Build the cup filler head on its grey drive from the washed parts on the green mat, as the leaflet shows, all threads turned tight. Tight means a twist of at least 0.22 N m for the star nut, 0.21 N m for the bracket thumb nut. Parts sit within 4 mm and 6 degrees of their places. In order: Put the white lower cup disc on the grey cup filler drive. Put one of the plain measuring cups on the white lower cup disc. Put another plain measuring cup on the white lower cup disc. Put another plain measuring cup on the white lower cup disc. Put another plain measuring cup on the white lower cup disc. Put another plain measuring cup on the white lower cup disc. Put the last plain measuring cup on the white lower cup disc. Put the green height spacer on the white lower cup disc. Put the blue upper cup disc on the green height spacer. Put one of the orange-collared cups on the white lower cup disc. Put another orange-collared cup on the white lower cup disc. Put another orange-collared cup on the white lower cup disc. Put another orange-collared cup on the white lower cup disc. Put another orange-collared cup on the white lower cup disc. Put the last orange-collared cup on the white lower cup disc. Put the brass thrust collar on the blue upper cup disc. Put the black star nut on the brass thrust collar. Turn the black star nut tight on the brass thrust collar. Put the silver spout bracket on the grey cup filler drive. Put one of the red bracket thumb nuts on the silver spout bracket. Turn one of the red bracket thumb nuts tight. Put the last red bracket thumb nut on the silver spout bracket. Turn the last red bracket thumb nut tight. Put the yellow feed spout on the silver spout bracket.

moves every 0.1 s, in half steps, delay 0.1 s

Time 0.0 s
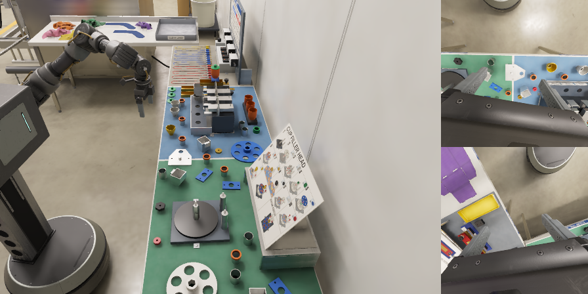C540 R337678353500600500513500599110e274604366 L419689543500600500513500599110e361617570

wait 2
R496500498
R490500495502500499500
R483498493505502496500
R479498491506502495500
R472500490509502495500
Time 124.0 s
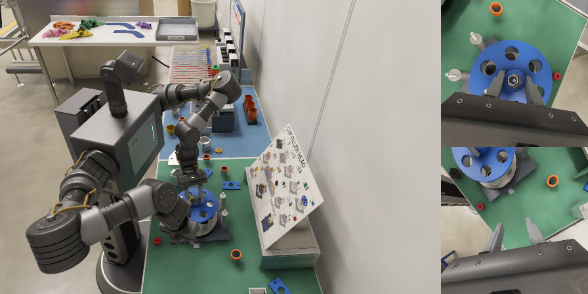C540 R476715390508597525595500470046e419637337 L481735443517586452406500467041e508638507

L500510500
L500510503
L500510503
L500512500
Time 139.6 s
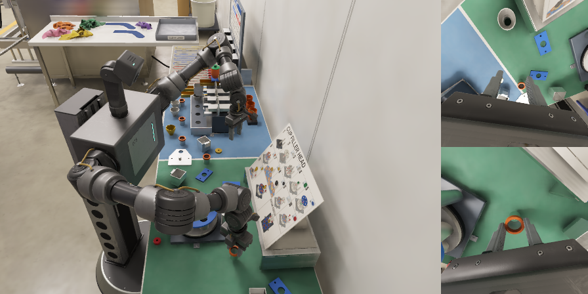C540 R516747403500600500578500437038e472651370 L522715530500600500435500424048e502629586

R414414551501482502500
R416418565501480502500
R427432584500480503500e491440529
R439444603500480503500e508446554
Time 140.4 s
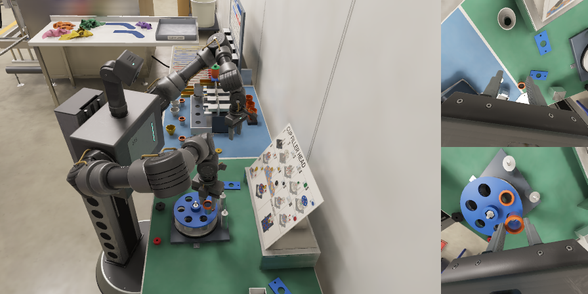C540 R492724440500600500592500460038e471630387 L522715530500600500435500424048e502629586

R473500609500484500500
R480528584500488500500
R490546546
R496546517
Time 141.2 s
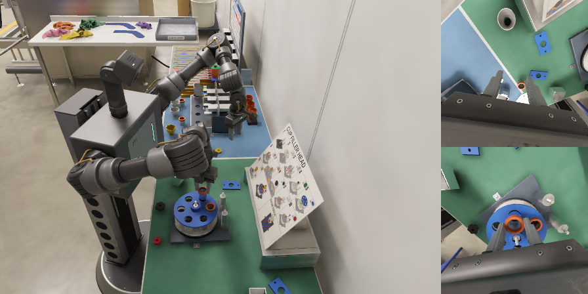C540 R487731458500600500595500468038e479635403 L522715530500600500435500424048e502629586

R500500500
hold
R499502498
R500506500
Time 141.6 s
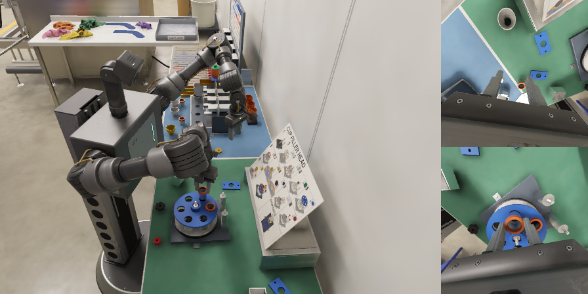C540 R487731458500600500595500468038e479635403 L522715530500600500435500424048e501629586

R500510500
R500510500
R500510500
R499512498
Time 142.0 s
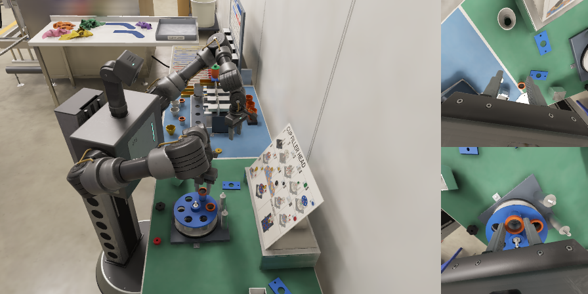C540 R487734458500600500595500468038e480637403 L522715530500600500435500424048e502629586

R499512498
R500512500
R500512500
R500512500
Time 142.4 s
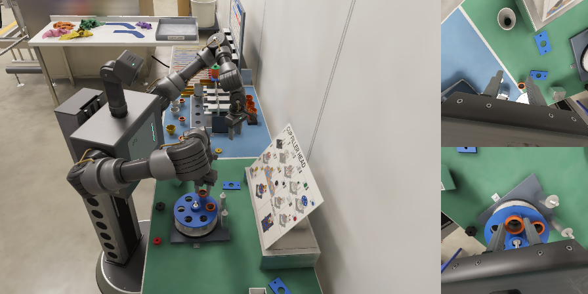C540 R487736458500600500595500468038e481639403 L522715530500600500435500424048e502629586

R500512500
R500512500
R500510500
R500510500e503502503
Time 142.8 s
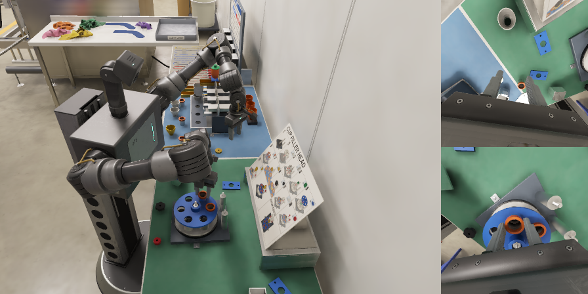C540 R487739458500600500595500468038e482641404 L522715530500600500435500424048e502629586

R498512501e503502503
R498512501
R499512498
R500512500
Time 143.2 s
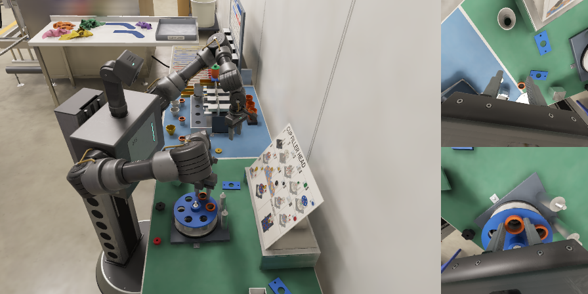C540 R487741458500600500595500468038e482642404 L522715530500600500435500424048e502629586

R500512500
hold
hold
hold
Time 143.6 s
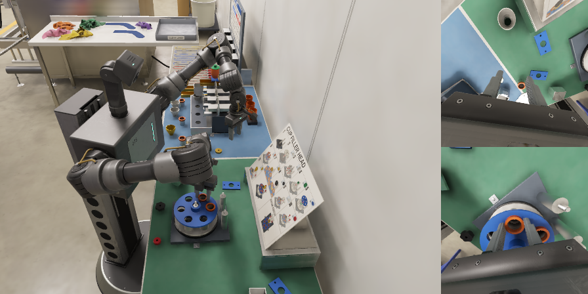C540 R487743458500600500595500468038e483643405 L522715530500600500435500424048e502629586

R499500498500498500510
hold
R500500500500500500500
hold
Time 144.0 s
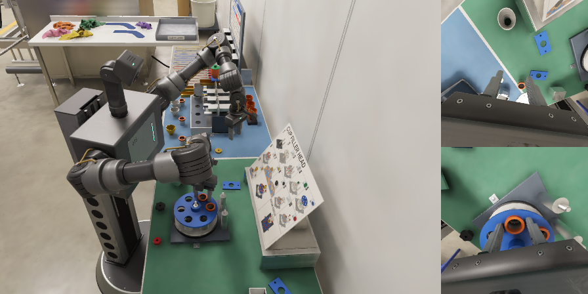C540 R487743458500600500595500469048e483643405 L522715530500600500435500424048e502629586

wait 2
R499472496
R497440487
R493414461
R487410430
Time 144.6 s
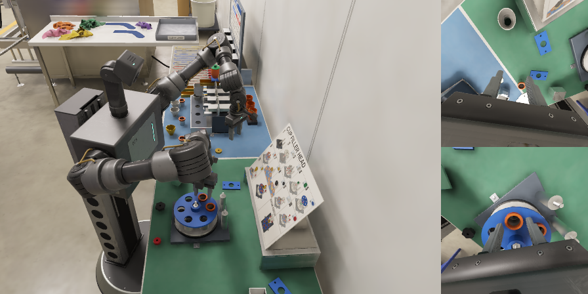C540 R487737457500600500595500469048e481639403 L522715530500600500435500424048e502629586

R482428397e434444396
R479454375e429466384
R478472365e425484377
R477478364e418496378
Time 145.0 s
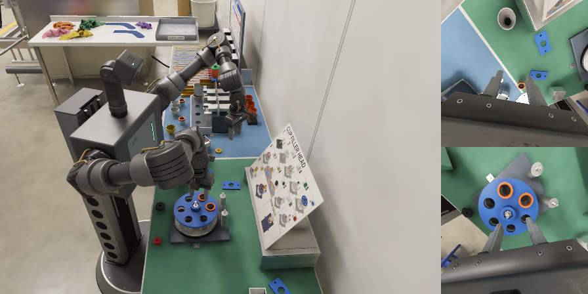C540 R484723439500600500595500469048e469628384 L522715530500600500435500424048e502629586

R477480364e410502385
R475482365e405508394
R475480365e400512404
R477482369e398506419
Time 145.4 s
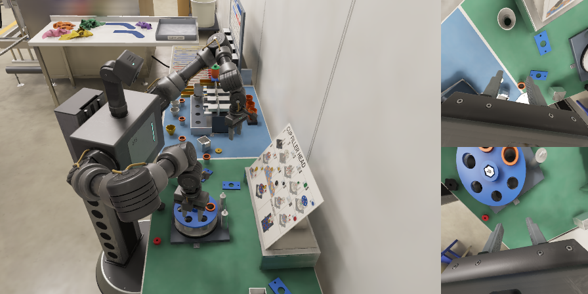C540 R479718411500600500595500469048e451629360 L522715530500600500435500424048e502629586

R482486397e416494449
R487490427e440494470
R494494463
hold
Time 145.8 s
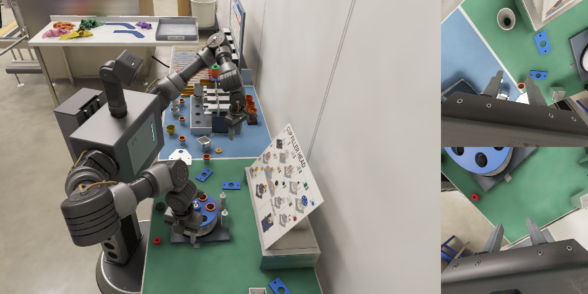C540 R475715389500600500595500469048e432629347 L522715530500600500435500424048e502629586

R500498497
hold
hold
R500500500
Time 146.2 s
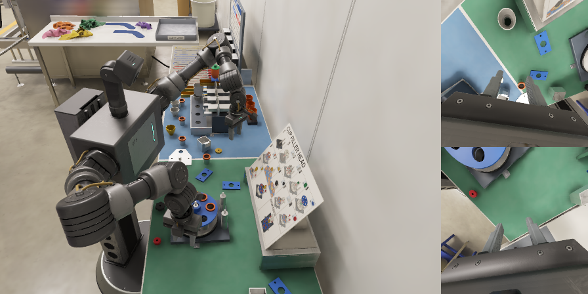C540 R475715388500600500595500469048e432629347 L522715530500600500435500424048e502629586

hold
B500500505
B500500513
B500500523
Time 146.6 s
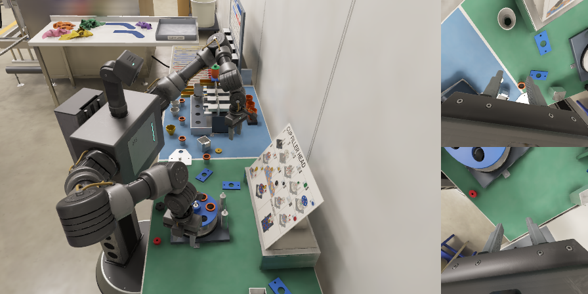C540 R476715388500600500595500470048e435629347 L522715531500600500435500424048e500629588

L500500503 B500500532
R501500504 B500500541
L500500503 B501500549
B501500556
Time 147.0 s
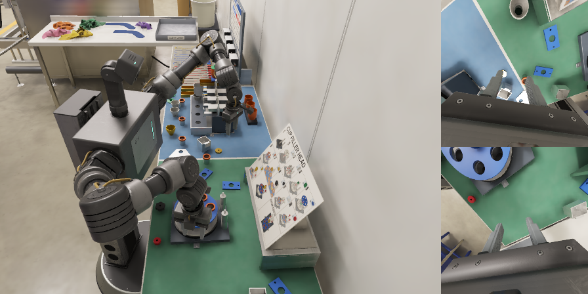C540 R486715397500600500598500480048e451629353 L517715544500600500444500417048e487629600

R501498502 L500500503 B500500562
L498500501500498500500 B500500569
B501500573
B501500577
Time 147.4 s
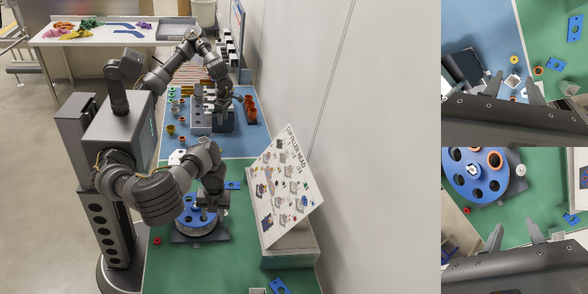C540 R501715414500600500600500496048e470629363 L506715564500600500459500409048e470629612

L500500500 B500500581
R501500502 L498500501 B500500580
R498500501 B501500581
B501500581
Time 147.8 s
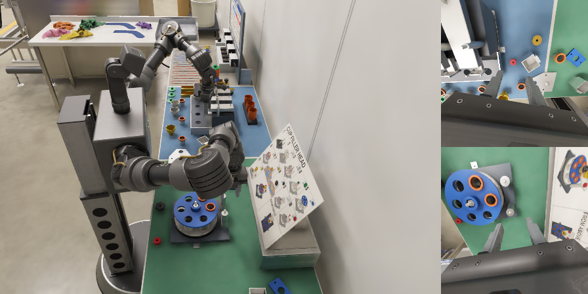C540 R515715441500600500598500520048e498629384 L485715588500600500482500402048e439629626

B500500578
B500500575
L499498498 B501500571
B501500567
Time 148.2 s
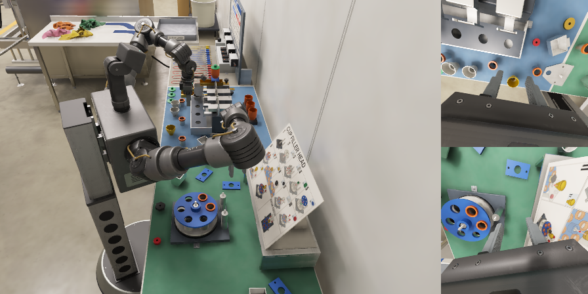C540 R524715474500600499589500545048e524629418 L455715607500600500509500400048e397629632

B500500562
R500500497 B500500556
B500500547
B500500539
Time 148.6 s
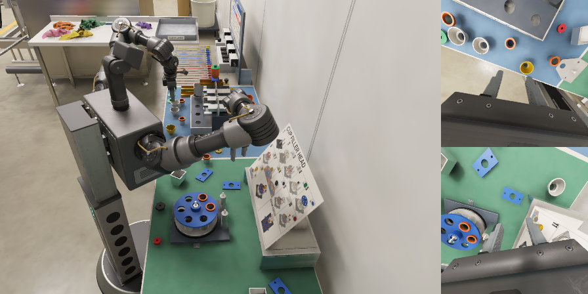C540 R524715497500600499579500561048e534629440 L433715616500600500526500404048e372629630

L503500497 B500500530
B501500521
R502500499 B501500511
L503498500500502500500
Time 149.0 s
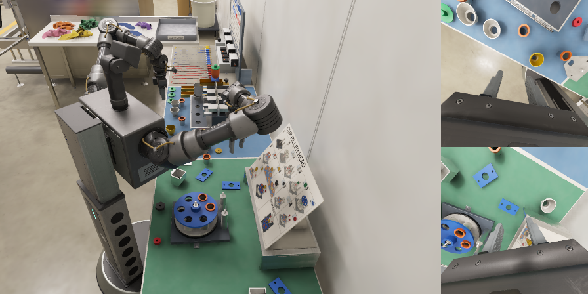C540 R523715507500600500574500567048e537629450 L422715618500600500534500406048e363629628

R500500497
hold
hold
hold
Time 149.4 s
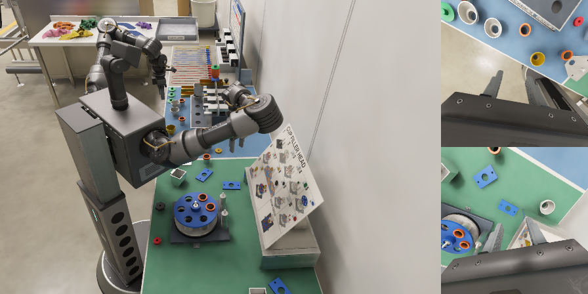C540 R523715507500600500574500567048e538629450 L422715618500600500534500406048e363629628

L510512526500496497500
L520526554502494493514
L529544586505490490500
L537554606505486488500
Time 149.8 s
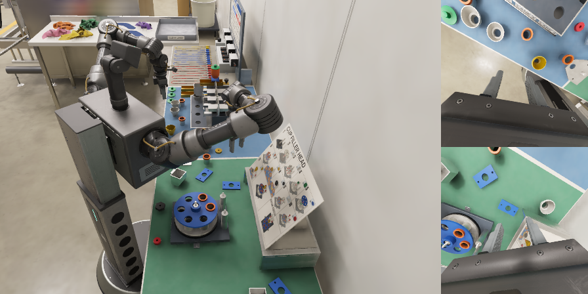C540 R523715507500600500574500567048e537629450 L425718625503600501536500407053e364634631

L540558619507484486500e511548522
L542558622508484485500e515556524
L542558622510486484500e521564524
L541560621510484484500
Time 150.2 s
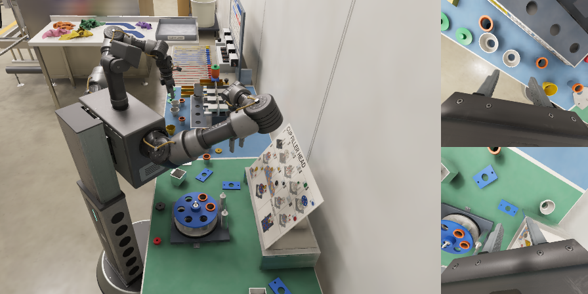C540 R523715507500600500574500567048e537629450 L433730649512599506546499411062e368645636

L540564619509484486500
L539564612509486486500
L530560583508490491500
L518550548506494495500
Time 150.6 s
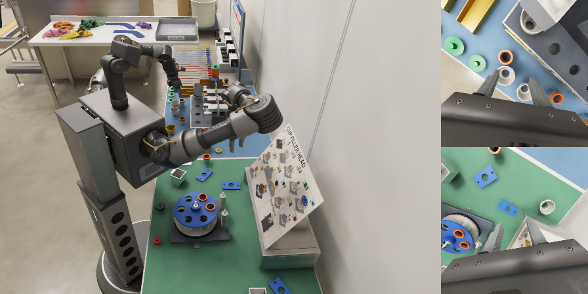C540 R523715507500600500574500567048e537629450 L441743672520597512555499416062e375657638

L508530522
L502512506503498497500
hold
hold
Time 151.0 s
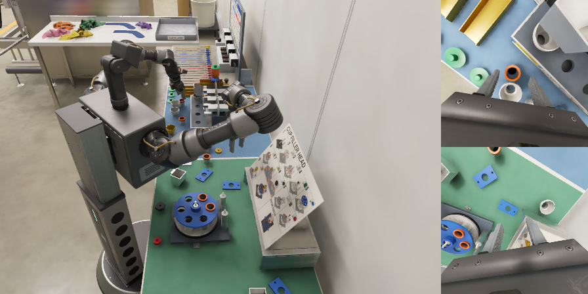C540 R523715507500600500574500567048e537629450 L443748676521597515556500417062e376660639

hold
L501514507
L502530511
L502538509
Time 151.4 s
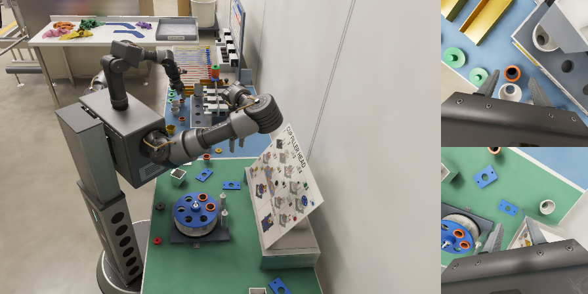C540 R523715507500600500574500567048e537629450 L443749677521597515557500418062e377660639

L501534504
L500522500
hold
hold
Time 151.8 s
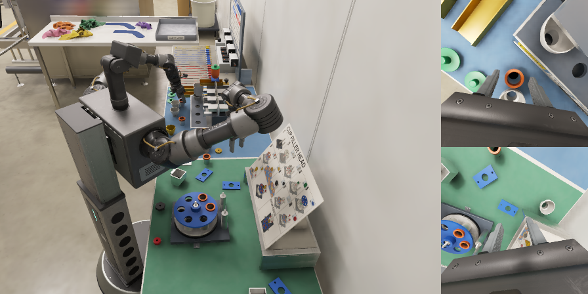C540 R523715507500600500574500567048e537629450 L443756678521597515556500417062e378664639

L500498500500500500460
L500500500500500500460
L500500500500500500460
L500500500500500500460
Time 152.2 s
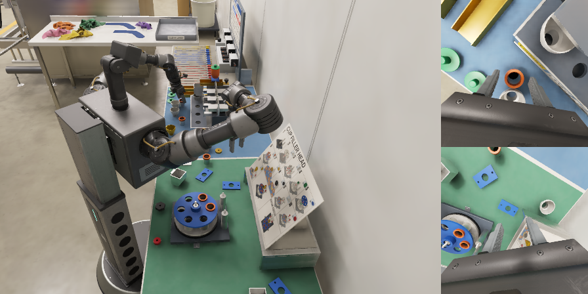C540 R523715507500600500574500567048e537629450 L443756678521597515556500417057e378664639

L500498500500500500460
L500498500500500500490
L500500500500500500490
L500500500500500500490
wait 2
